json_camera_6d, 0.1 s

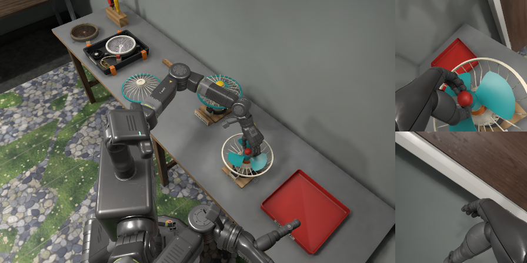R 219 245 595, 98 -20 1, 16 78 -61, 96, tips 15 -12 123, 21 106 124, 4 106 125, -13 107 122, -28 104 102. L 234 87 1343, -1 60 80, -59 -65 48, 32, tips 16 -23 124, 24 -70 125, 6 -71 125, -10 -41 57, -22 -41 52. Base. Camera 1298, 1 -60 -80
{"right": {"position": [0.219, 0.245, 0.595], "rotation": [-0.114, -0.600, -0.791, 0.161, 0.775, -0.611], "gripper": 0.096, "thumb": [0.015, -0.012, 0.123], "index": [0.021, 0.106, 0.124], "middle": [0.004, 0.106, 0.125], "ring": [-0.013, 0.107, 0.122], "little": [-0.028, 0.104, 0.102]}, "left": {"position": [0.234, 0.087, 1.343], "rotation": [-0.808, 0.467, -0.359, -0.589, -0.650, 0.481], "gripper": 0.032, "thumb": [0.016, -0.023, 0.124], "index": [0.024, -0.070, 0.125], "middle": [0.006, -0.071, 0.125], "ring": [-0.010, -0.041, 0.057], "little": [-0.022, -0.041, 0.052]}, "base": [0.000, 0.000, 0.000]}

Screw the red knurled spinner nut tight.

{"right": {"position": [0.218, 0.245, 0.595], "rotation": [-0.115, -0.601, -0.791, 0.161, 0.775, -0.611], "gripper": 0.096, "thumb": [0.015, -0.012, 0.123], "index": [0.021, 0.106, 0.124], "middle": [0.004, 0.106, 0.125], "ring": [-0.013, 0.107, 0.122], "little": [-0.028, 0.104, 0.102]}, "left": {"position": [0.233, 0.088, 1.343], "rotation": [-0.587, 0.641, -0.495, -0.810, -0.470, 0.351], "gripper": 0.035, "thumb": [0.015, -0.021, 0.124], "index": [0.024, -0.071, 0.125], "middle": [0.006, -0.072, 0.125], "ring": [-0.010, -0.041, 0.060], "little": [-0.021, -0.040, 0.054]}, "base": [0.000, 0.000, 0.000]}
